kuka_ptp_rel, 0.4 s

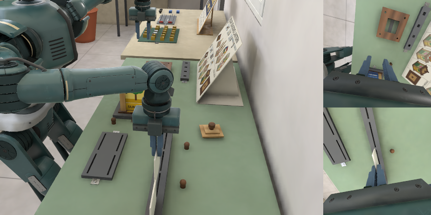R joints 106 59 -109 92 -82 84 -59, 488 -348 129, 1 0 -100, 100 -1 1, 3. L joints 120 79 -102 123 -75 102 -45, 342 336 215, 0 0 -100, 100 1 0, 34. Torso joints 404. Base. Camera 564 -963 621, -9 86 -51, 99 11 1

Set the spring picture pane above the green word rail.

R: PTP_REL {A1 3.44, A2 -4.01, A3 2.78, A4 10.91, A5 2.80, A6 2.73, A7 14.83}
R: GRIP(0.0)
L: PTP_REL {A1 0.09, A2 -0.04, A3 0.06, A4 -0.04, A5 0.10, A6 0.11, A7 0.02}
SET_torso({t1 -0.8})
